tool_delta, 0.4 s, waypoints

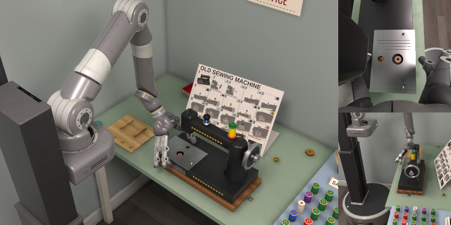R 19 1229 1304, 48 80 -35, -68 8 -73, 135, tips 0 -80 176, 30 119 162, 0 78 178, -30 119 162. Base. Camera 1321, -1 62 79, 100 2 0

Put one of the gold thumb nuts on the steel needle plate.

R501500498500500500499t500500500i500505496m500500500r500506494 B500500500
